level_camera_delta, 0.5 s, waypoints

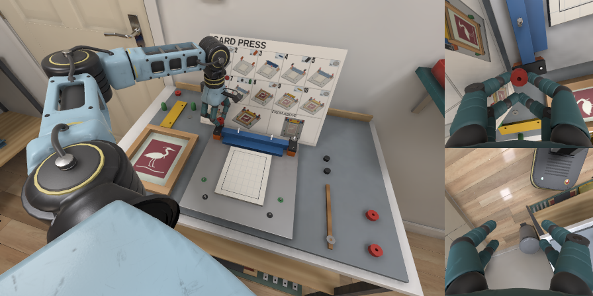R 429 381 -120, -1 100 0, -77 0 64, 70, tips 19 -43 131, 19 43 131, -19 43 131, -19 -43 131. L -23 458 519, 0 100 0, -54 0 -84, 19, tips 19 18 130, 19 -17 130, -19 -5 127, -19 5 127. Base. Head 47 50. Camera 534, 0 77 64, 100 0 0

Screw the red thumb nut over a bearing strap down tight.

R500500500500500500499t500500500i500500500m500500500r500500500 L503500504500532500485t500479490i500532482m500520488r500479487
